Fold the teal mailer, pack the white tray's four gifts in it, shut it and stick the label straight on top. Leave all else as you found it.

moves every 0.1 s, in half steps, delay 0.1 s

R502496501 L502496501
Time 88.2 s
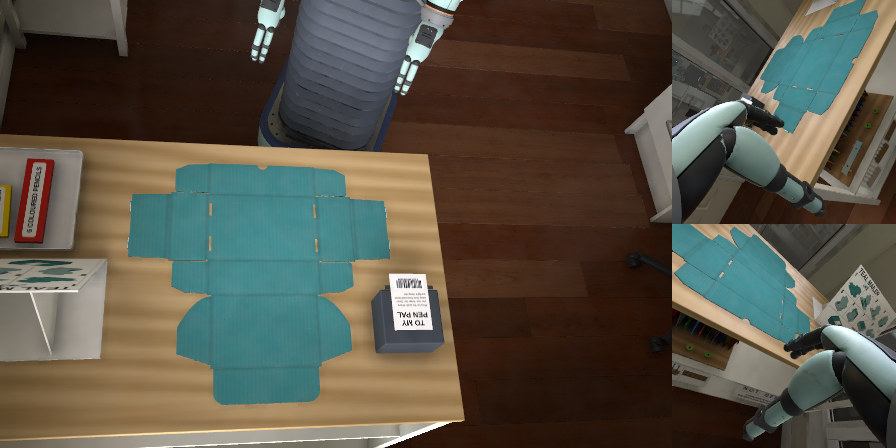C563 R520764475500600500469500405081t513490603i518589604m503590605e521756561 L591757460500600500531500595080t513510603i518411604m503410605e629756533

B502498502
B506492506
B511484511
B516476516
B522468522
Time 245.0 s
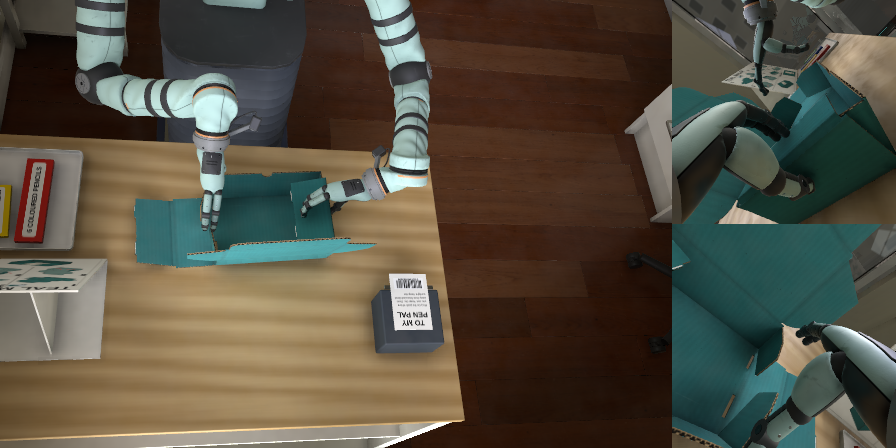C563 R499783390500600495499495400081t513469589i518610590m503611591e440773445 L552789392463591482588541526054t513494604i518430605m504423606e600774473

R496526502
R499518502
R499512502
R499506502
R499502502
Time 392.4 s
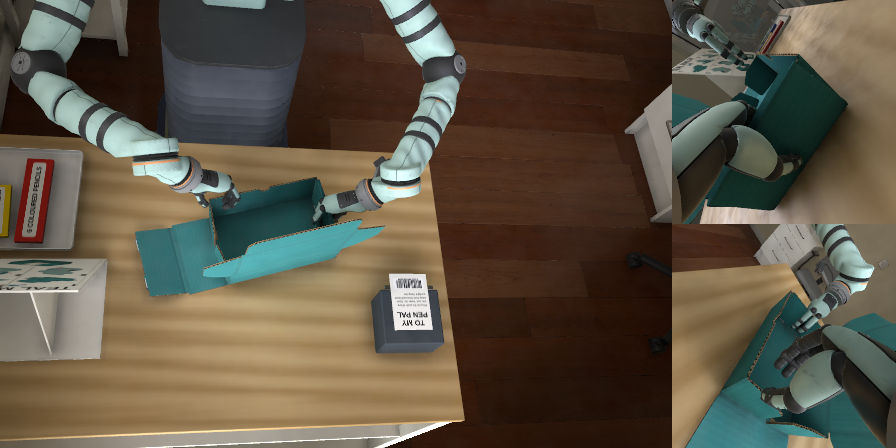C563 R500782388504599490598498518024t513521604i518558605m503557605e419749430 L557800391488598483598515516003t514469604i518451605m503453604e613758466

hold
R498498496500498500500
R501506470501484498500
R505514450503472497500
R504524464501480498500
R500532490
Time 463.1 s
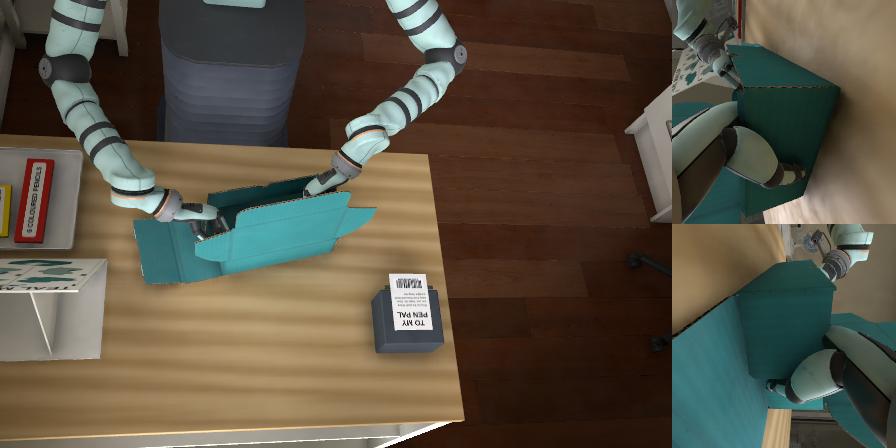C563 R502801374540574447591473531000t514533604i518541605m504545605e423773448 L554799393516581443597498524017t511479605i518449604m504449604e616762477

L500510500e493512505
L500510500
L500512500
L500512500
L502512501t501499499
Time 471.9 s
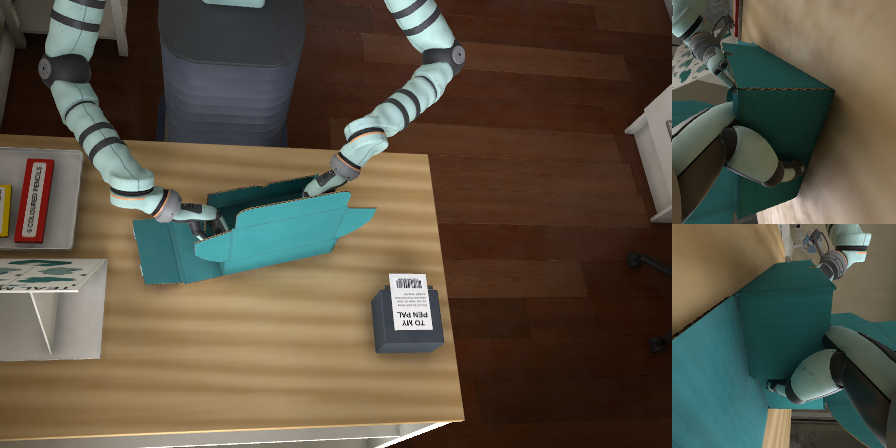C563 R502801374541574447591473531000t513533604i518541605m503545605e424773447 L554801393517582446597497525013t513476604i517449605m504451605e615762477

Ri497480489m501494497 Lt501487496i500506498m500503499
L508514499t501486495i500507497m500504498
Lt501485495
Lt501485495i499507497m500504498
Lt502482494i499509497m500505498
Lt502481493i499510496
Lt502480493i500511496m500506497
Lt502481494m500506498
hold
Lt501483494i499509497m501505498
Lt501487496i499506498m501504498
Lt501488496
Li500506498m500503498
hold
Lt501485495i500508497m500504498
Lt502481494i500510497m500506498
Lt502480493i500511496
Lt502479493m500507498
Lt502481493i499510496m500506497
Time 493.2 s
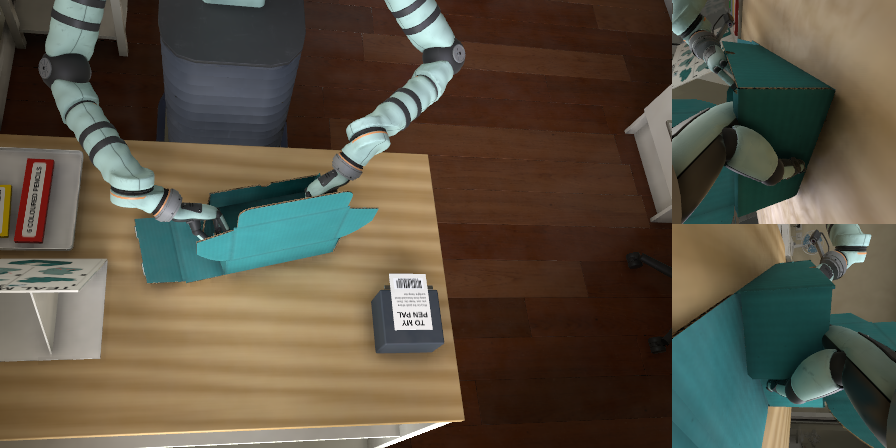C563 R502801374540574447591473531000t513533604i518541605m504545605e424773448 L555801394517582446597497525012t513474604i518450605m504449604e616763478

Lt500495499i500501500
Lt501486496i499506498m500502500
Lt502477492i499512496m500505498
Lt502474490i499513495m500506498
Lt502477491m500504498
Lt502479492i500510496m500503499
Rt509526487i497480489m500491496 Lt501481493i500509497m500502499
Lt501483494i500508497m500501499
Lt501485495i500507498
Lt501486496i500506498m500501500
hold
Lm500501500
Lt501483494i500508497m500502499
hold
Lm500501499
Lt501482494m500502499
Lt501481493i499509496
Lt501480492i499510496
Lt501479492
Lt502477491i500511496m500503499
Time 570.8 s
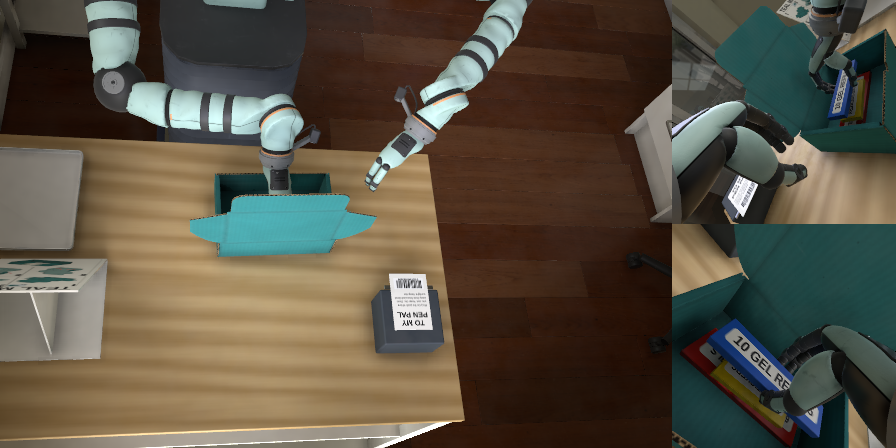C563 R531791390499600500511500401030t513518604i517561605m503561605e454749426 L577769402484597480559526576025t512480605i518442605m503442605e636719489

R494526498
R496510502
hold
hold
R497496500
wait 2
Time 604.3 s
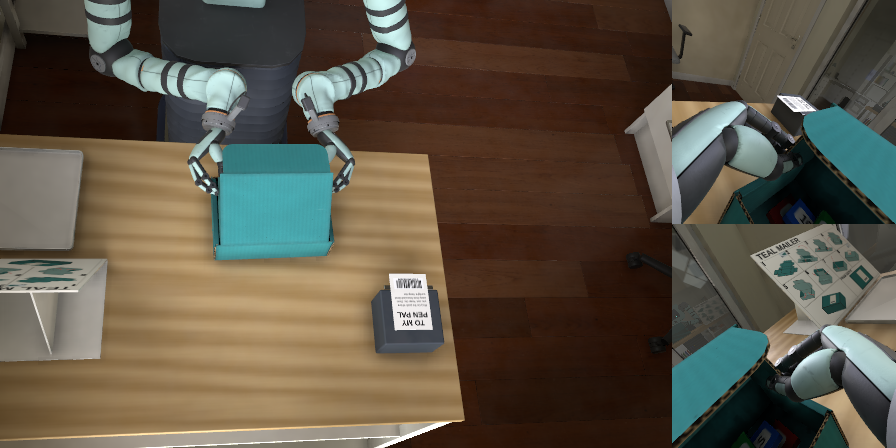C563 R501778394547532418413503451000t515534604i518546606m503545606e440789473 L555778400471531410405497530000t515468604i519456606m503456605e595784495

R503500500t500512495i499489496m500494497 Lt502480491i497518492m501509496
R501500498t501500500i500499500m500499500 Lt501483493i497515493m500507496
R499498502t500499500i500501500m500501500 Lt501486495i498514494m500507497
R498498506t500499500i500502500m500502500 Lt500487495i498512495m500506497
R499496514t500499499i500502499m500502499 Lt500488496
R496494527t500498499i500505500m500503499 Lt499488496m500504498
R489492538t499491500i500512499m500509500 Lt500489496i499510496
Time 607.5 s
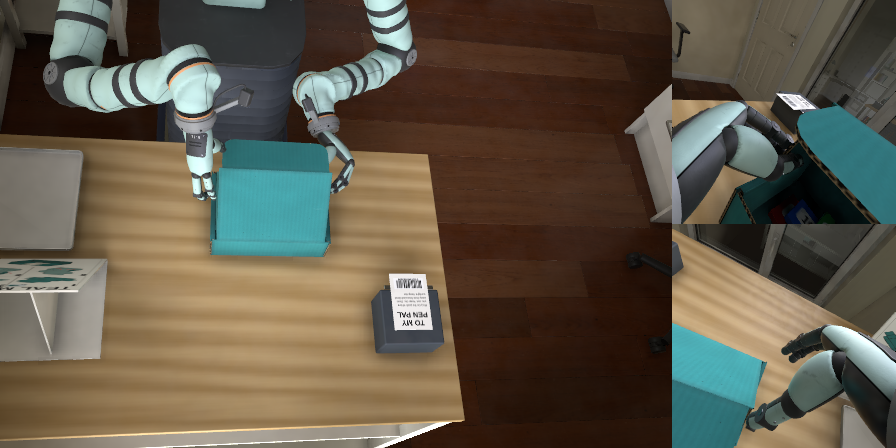C563 R501751388526594521487525404074t513496605i518583606m503583606e435745424 L555778399470532410405496531000t515469604i518456606m504457605e596784496

R563506515506470521500e549454481
R564506516505470519500e557458487
R554516519506476515500e549474494
R536534522504484511500
R520536519501490506500 L499498502
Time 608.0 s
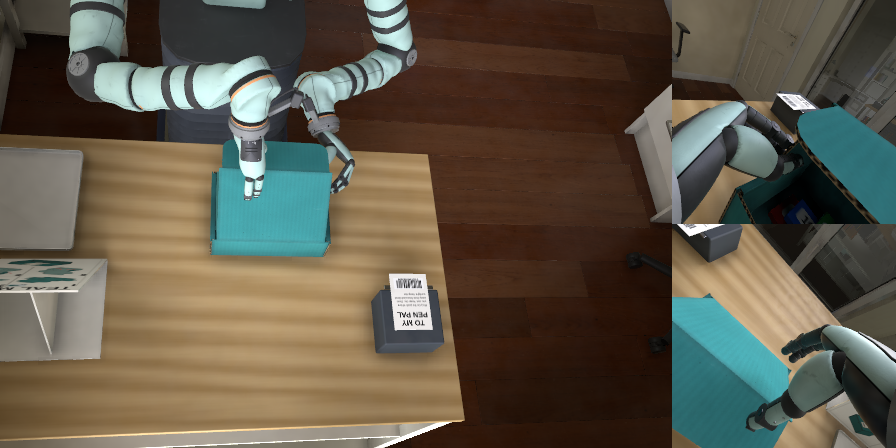C563 R517754392500595531506531405074t513496605i518583606m503583606e448732419 L555778399470532410405496531000t515469604i518456606m504457605e596784496

R507516511
hold
hold
hold
R497506513498504499500 Lt499495498i499504499m500502499
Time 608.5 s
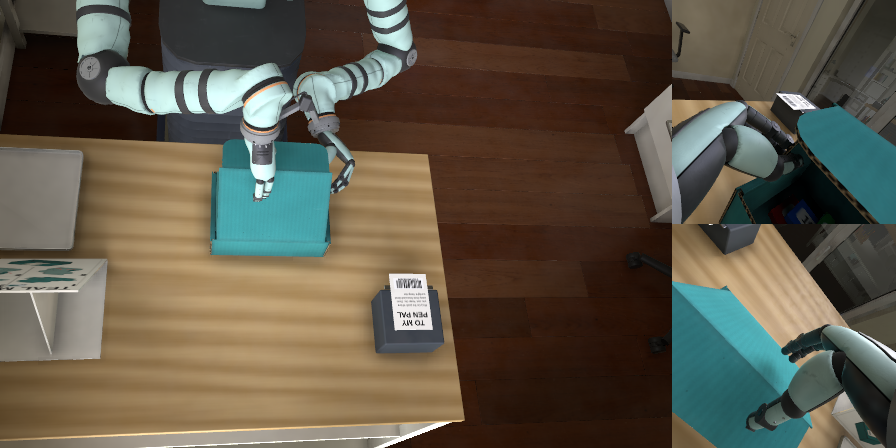C563 R520759394496595532509532406074t513496605i518583606m503583606e451735420 L555778399470532410405496531000t515469604i518456606m504457605e596784496

R494516523498508499500 Lt500499500i500499500m500501500
R495516519498506499500 L500496503t500501500m500499500
R497512510 L502496501t500501500i500498500m500498500e494504508
R499506504498500499500 L502496504t500502500i500498500m500497500e489508514
R499502504497500500500 L503494513t500502500i500497500m500496500e489506517
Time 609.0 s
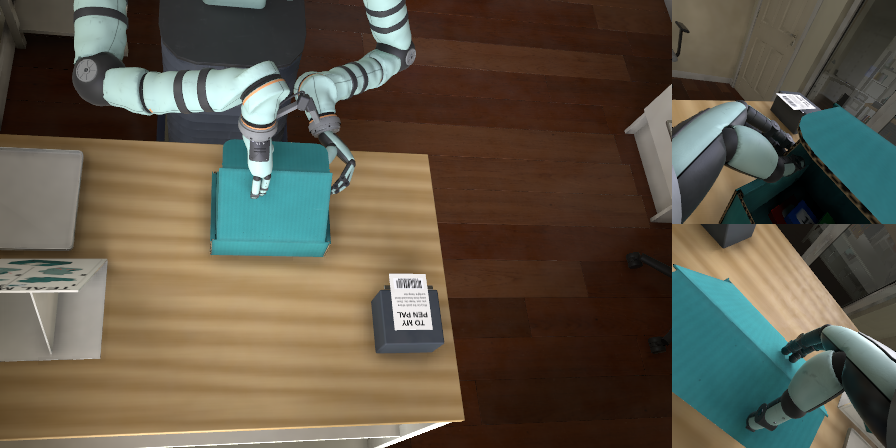C563 R519763397498595530506530405075t513496605i518583606m503583606e449737420 L555778399469532410405496531004t515472604i518455606m504455605e595784496

L501492524t499509500i500489500m500489500e487508528
Rt500501500 L500492534t498512500i500488500m500488500e481510542
L506490543t498509500e485508553
L510490544t499502500e488504555
R499498502 L507494529t499498500
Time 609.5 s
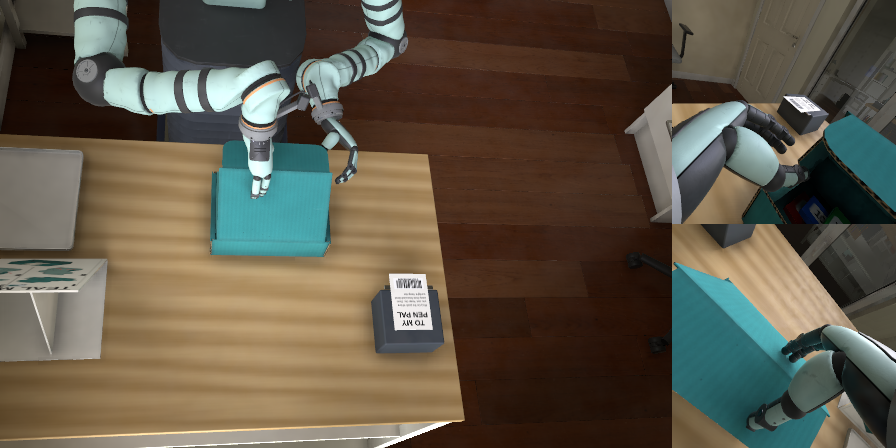C563 R519764398498596530506530405074t513496604i518583606m503583606e449738421 L557777409469532411405496531028t513483605i518442606m504442605e591786510

Ri500499500
hold
Rm501499499 Lt500499500
R497498503498500499500 L502494504500502497500
R499500504 L521488509500512490500e534482515
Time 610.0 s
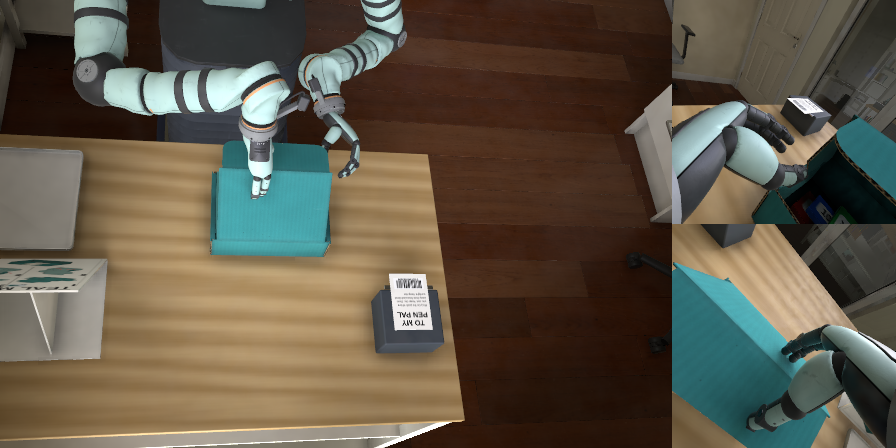C563 R519764397498596529506529405074t513496604i518583606m504583605e449738421 L557777410469532411405496531026t513481605i518442606m503442605e591786511

R501500506496500499500 L540484515500522482500e564464529
R501500506i500499499 L547482515499524476500e574454530
R499500504497500500500m499500501 L544484510500522474500e567452522
R499500502497500500500i500499500 L526488503500512484500e538470511
L506494502499504494500
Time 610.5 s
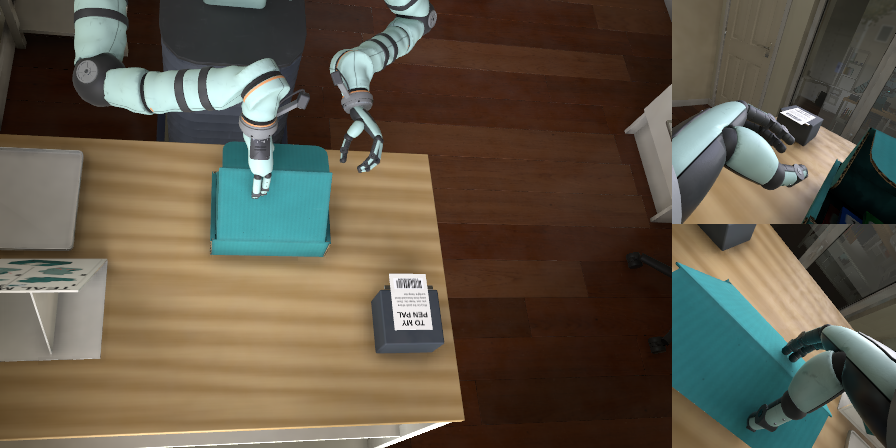C563 R519764398499596527506527404074t512496604i518582605m503583605e448739421 L567774413460540417413513548026t513480605i518442606m504442605e606777518

hold
hold
R498502506490500500500t500504500i500499500 L516496490499504486500
R498506509481500498500t500509500 L533496478499510473500
R498510509478500498500t500505501i500498501 L529498477499508473500
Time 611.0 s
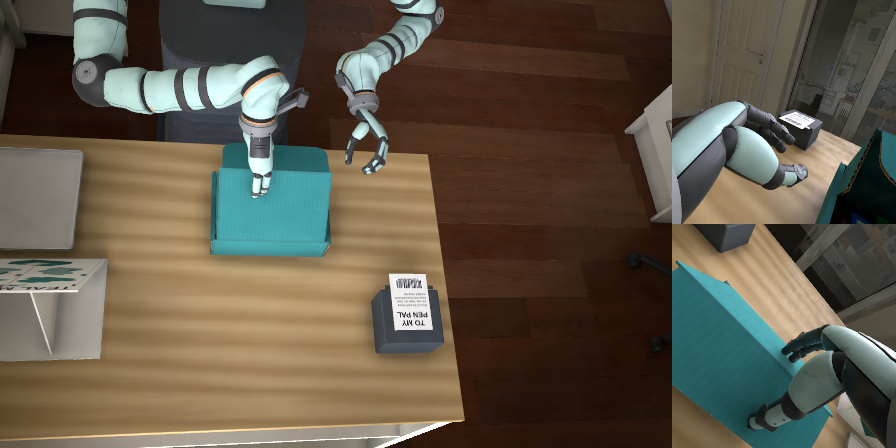C563 R519765398499598521506521402072t512497604i518582605m503583605e448739421 L570773411461543419417521551026t513480605i518442606m504442605e610774518

R497512510477500499500t501506501i500494501m500497500e494528511 L519500480498504480500
R497514510474502500500t501504501 L515500479497502482500
R497514510474502500500t501505501i500494501m501496500 L515500479498502480500e516486477
R498514509473500498500i500495500 L514500480500502482500e516484477
R496516507473500498500t501505500 L514500480498502483500e513488477
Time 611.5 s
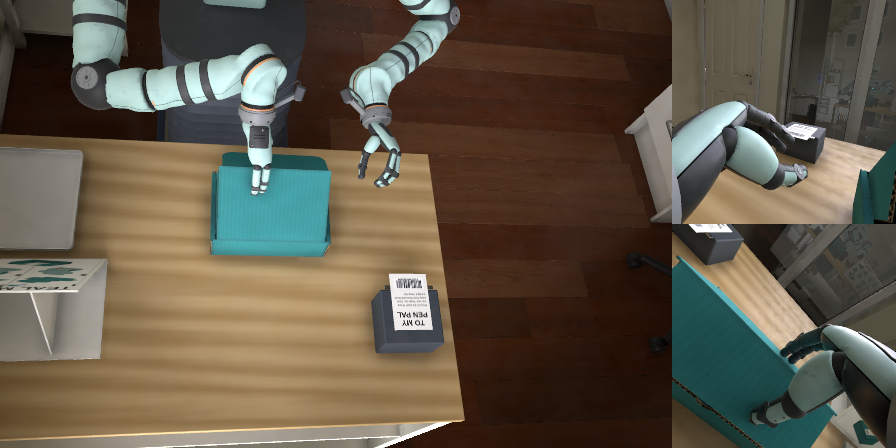C563 R519769399500600498506498400065t512501605i518578606m503580605e446745424 L576774405466549419425537554026t513480605i518442606m504442605e617768513

R496518507473500498500t501505500 L514502480498502483500
R498520506470500499500t500505500 L516500477498502480500
R497520503466500498500t500506500i499497500m500498500 L523502469498502475500
R499520502466500498500i499497500 L525504463497504472500
R499512502478500498500t501505500i500496500m500497500 L516502477498502480500
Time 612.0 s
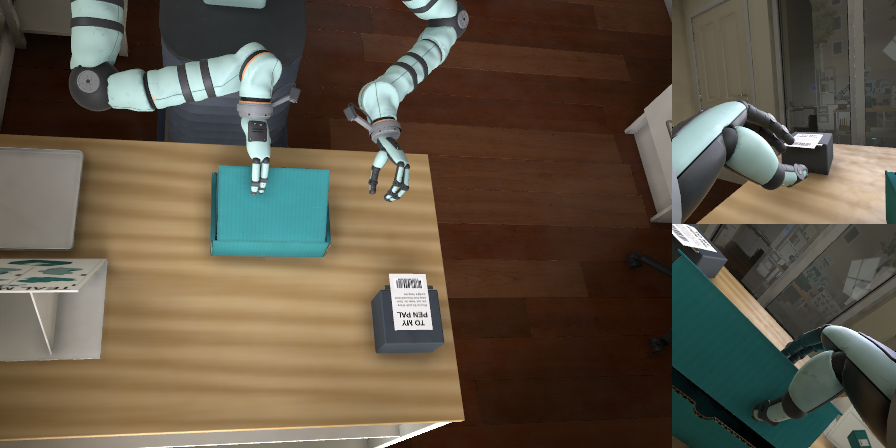C563 R519774400502595469506469405059t512505605i518575605m504578605e444751426 L582776397475553419435553555026t513480605i518442606m504442605e620765507

Rt501505500i500495500 L505498494499500492500
R497500500t501505500i500495500m500497500
Rt501505500i500495500
Rt501505500m500497500
Rt501506500i500495500
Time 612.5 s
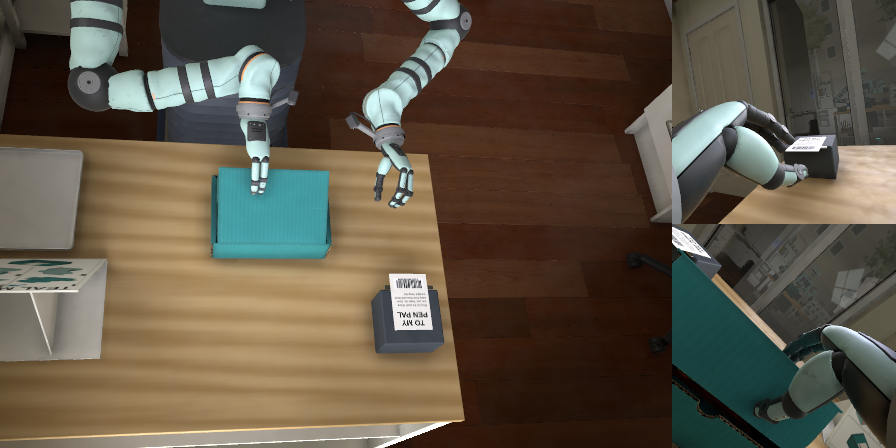C563 R519775399503593464505464407055t512507605i518574605m504575605e443752427 L584776395478554419439557555026t513480605i518442606m504442605e621763504

hold
Ri500495500 L496496502
hold
hold
hold
R497498500490498500500
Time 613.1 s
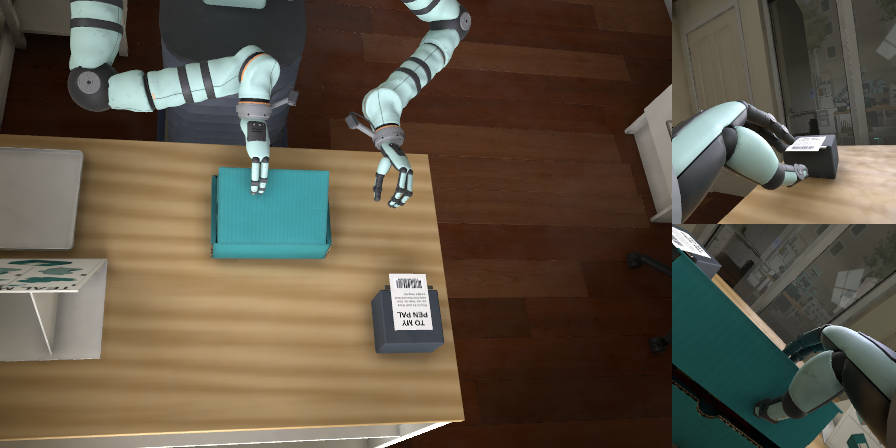C563 R519775399503593464505463407054t512507605i518573605m504574606e443752427 L584776395478554419439557555026t513480605i518442606m504442605e621763504

R498500499480498499500
R498502499480498499500
R497502500480500499500t500507500i500495500m500498500
R497502500481500498500e501496498
R499502502484500500500i500494500m500497500
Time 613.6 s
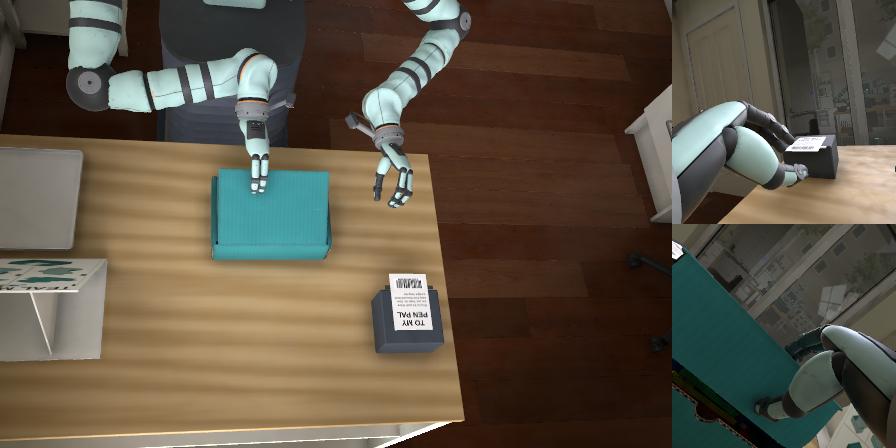C563 R519775399504587451506450413050t513509605i518571605m504573606e442753427 L584776395478554419439557555026t513480605i518442606m504442605e621763504

R499500502490500500500
Rt501505499m500497499
Rt501506499
Ri500495500
R497500503 L501498498500500497500
R497502503493498499500t501505500 L512502482499502486500e509486479
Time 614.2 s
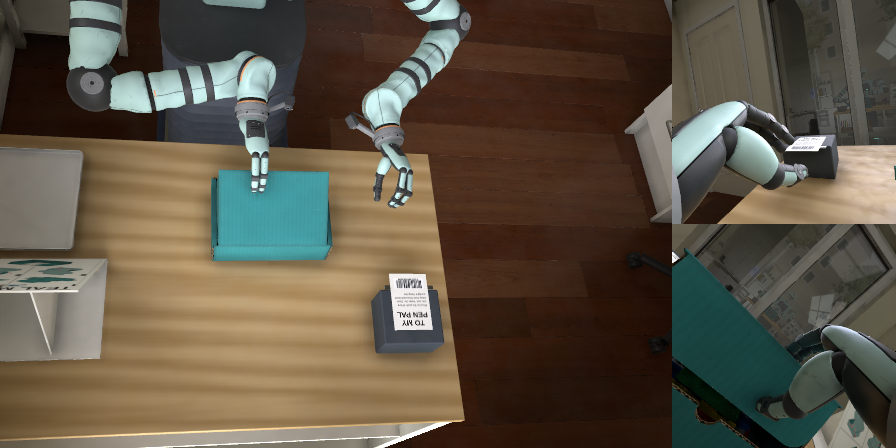C563 R519775399505583444506444417047t512511604i518570605m504570605e443752427 L584776395478554419439557555026t513480605i518442606m504442605e621763504

R496504505486496499500 L524504465497504472500
R498508506486498499500 L530506457498504465500
R498514506486500499500 L530506454498504465500
R496516507484500500500t500506499i500493499m500498500 L524508455498506465500
R496514507484500500500i500494499 L521510458497506466500e502486463
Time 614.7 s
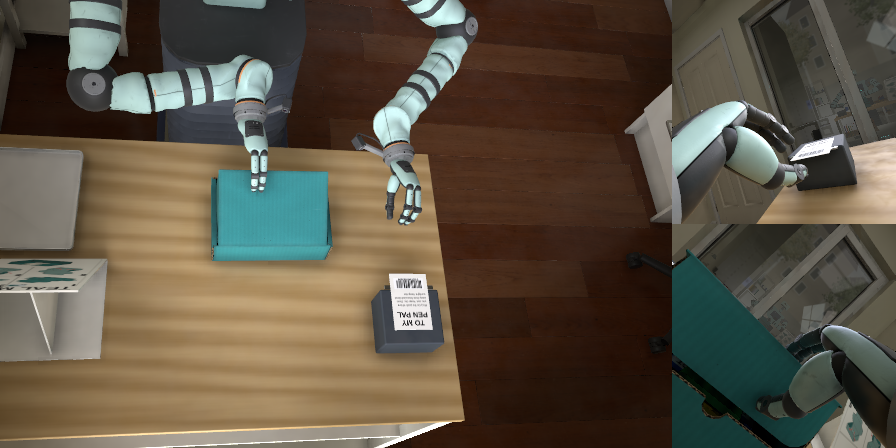C563 R519778399506576436506436424046t513511604i518569606m504570605e442754428 L591779385489557419457571556026t513480605i518442606m504442605e623760497

R499508504t500504500i499495500 L513506475498504480500
Rt500503500i499496500
R497500503t500501500i500497500m500499500 L497496503501500498500
Rm500500501
Rt500501500i500497500 L497496500
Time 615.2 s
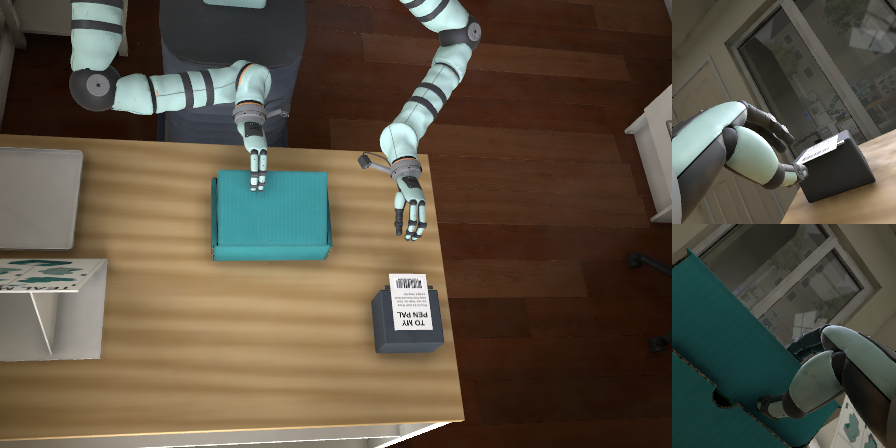C563 R519780400506572431506430428046t513511604i518569605m504570605e443755429 L594781379496557418471578556026t513480605i518442606m504442605e624758492

hold
R499498502503498500500t500501500i500498500 L499500494498502496500
R500498503513498500500i500499500 L503510471498504483500
R502496504524500502500t500499500i500501500m500501500e499492494 L505520450501506470500
R502496504532502503500i500501500m500501500 L504524441501508464500
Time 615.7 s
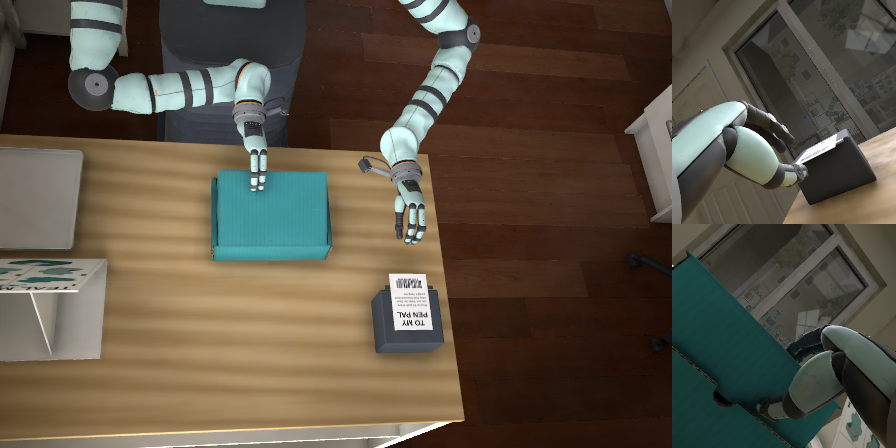C563 R519780401507575434507434425048t513509604i518570606m504571606e442755429 L594782376498557418476579556026t513480605i518442606m504442605e623758489

R501496506534500502500t500499500i500501500m500502500 L502522447500510469500
R498498509536500504500t500498500i500501500m500502500e497494495 L500510472501506483500
R497498513536500504500t500493500i500506500m500506500 L498500496
R497500516536500501500t500490500i500510500m500510499
R498506519534500502500i500509500m500509499
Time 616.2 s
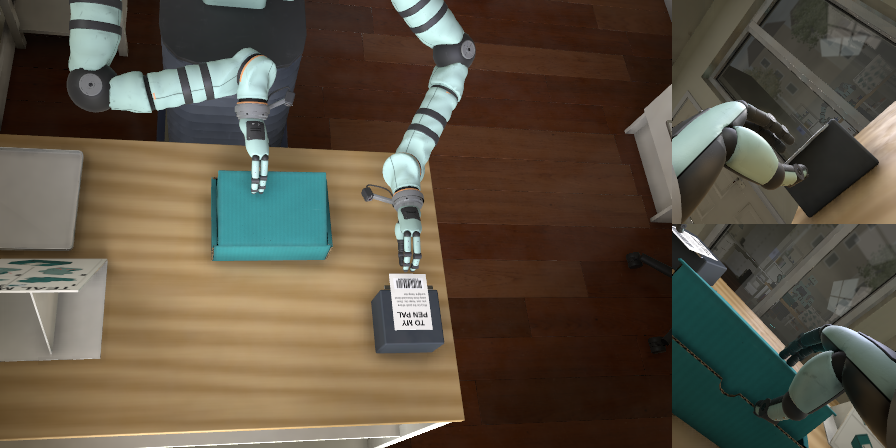C563 R519780403503593465508464407061t513505604i518578605m504579606e442755428 L596787366505557418497582557026t513480605i518442606m504442605e620758480

R496510517532500503500i500505499e502500501
R496514515527500502500
R498518512522500502500i500499500
R498518512514500501500i500497500m500496500 L499496502
R496516507507500501500i500497501m500494501
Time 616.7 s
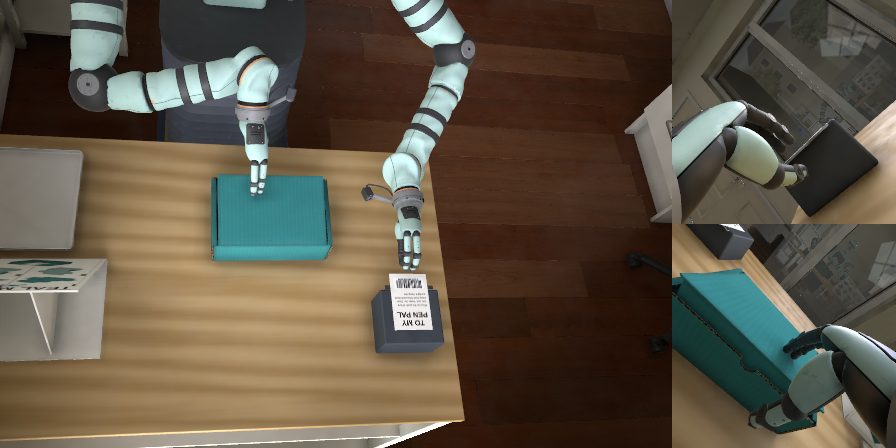C563 R519784408501599489509489401076t512498604i518586604m504588604e443756429 L596787366505558418496582557026t513480605i518442606m504442605e620758480

R497512503i500497501m500493501
Rm500493501
Ri500498500
Rm500494501
Ri500499500
hold
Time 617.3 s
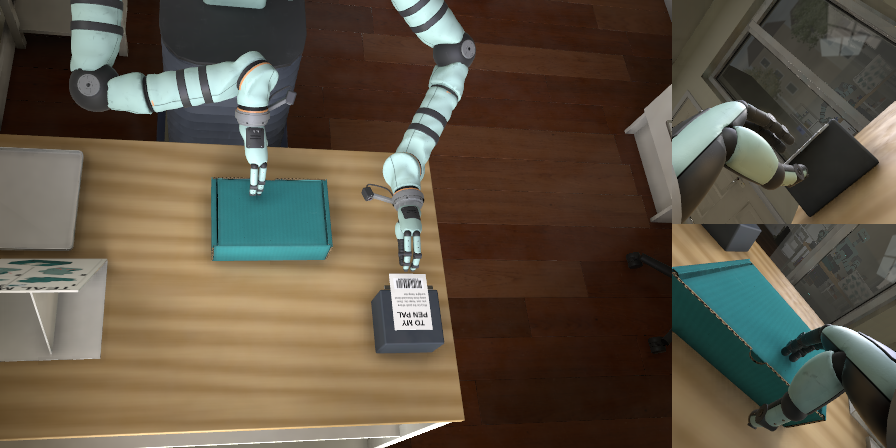C563 R519787408501600491509491401071t513498604i518581605m504583605e442756430 L596787366505558418496582557026t513480605i518442606m504442605e620758480

Rm499495501
hold
Rt500502500i500499500
R493476499500494500500t500508500i500493500m500493500 L500496487
R488444493500488500500t500513500i500488500m500488500 L501494467
R481446485502478501500t500513500i500488500m501489499 L501494462e484500463
R475472480503470503500t500512500i500488500m500488500 L500496469e485498467
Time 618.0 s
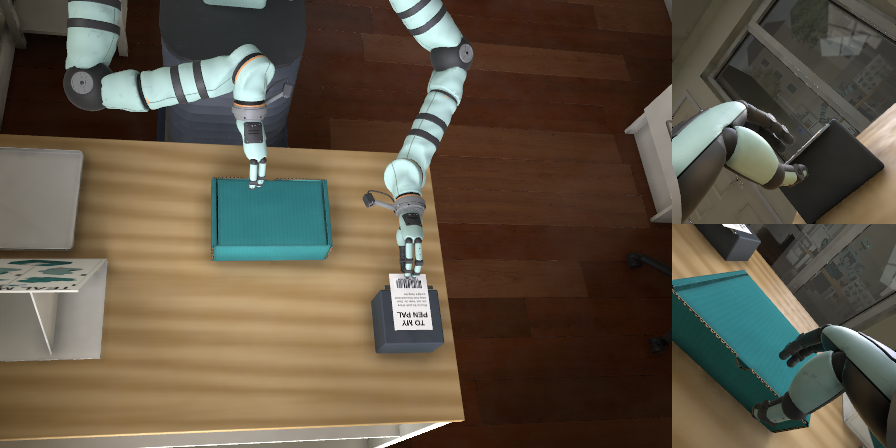C563 R517780407502600491516491402052t513507604i518572605m503573606e441754428 L596787361505557418496582557026t513480605i518442606m504442605e618759477

R472486477502466501500t500511500i500489500m500488500 L500496482e488500480
R472490477502464501500t500504500i500497500m500499500 Le493500489
R474492478502464501500t500498500i500499500m500499500
R472492477502466501500t500502500i500497500m500497500
R472494477502466501500t501507499i500494499m500496499
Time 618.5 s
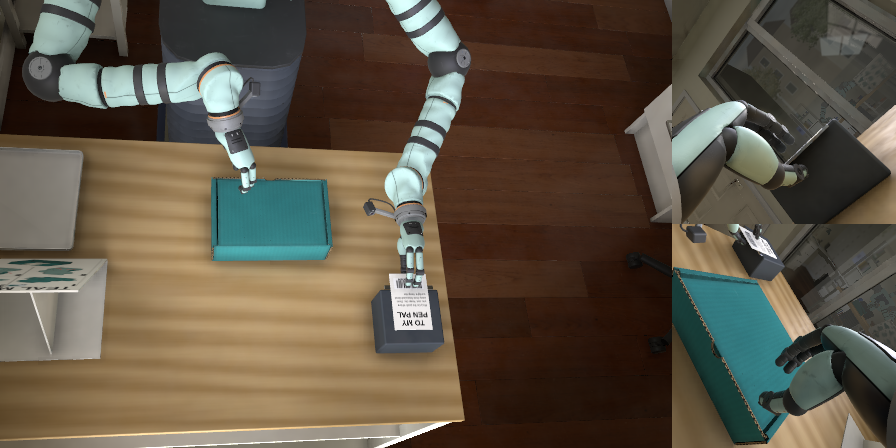C563 R510777400502600494550494414033t513516605i518561605m503562606e423745426 L597787357505557418496582557026t513480605i518442606m504442605e616758473

R473494476503464500500t500501500i500499500m500499500
R471494476503464500500t500501500i500499500m500499500
R471492476500466500500t500509498i500493499m500496499
R472492477500466500500t499500500i500499500m500499500
R474492478502464501500t500499500i500502500
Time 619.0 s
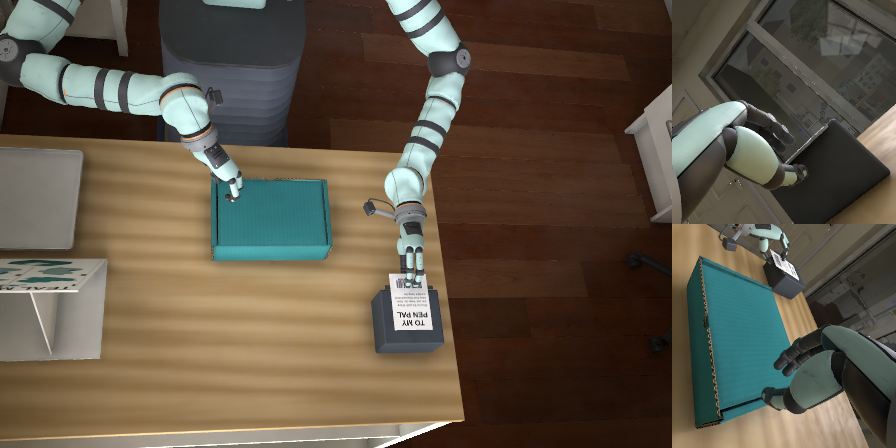C563 R503776393503600496574495433020t513524604i518555605m503558605e414741428 L596787357505558418496582557026t513480605i518442606m504442605e616758473

R473492476500464503500t500496501m500501501
R473494476500466503500 L499496502
R472494477502466501500
R472494477502464501500
R473494476502464501500
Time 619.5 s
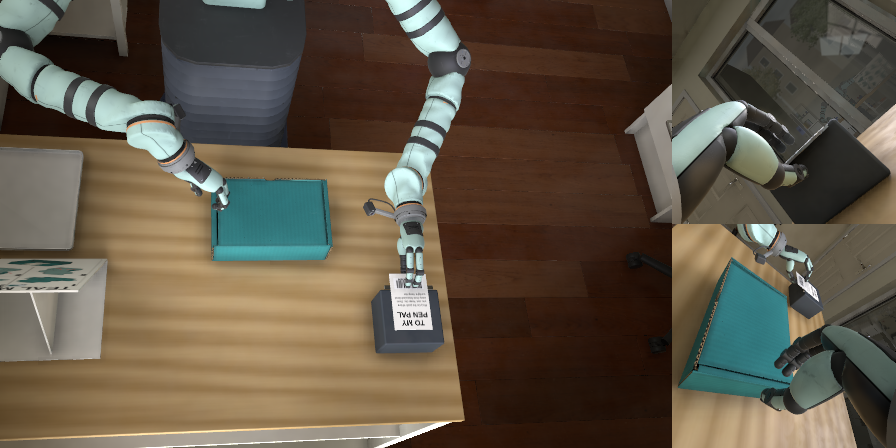C563 R496775386502600498592497461026t513520604i518559605m503559606e409736429 L596787357505558418496582557026t513480605i518442606m504442605e616758473

R475492477502464501500
R474492478500466503500
R472494477500466503500
R472494477500464503500
R475494477500464503500
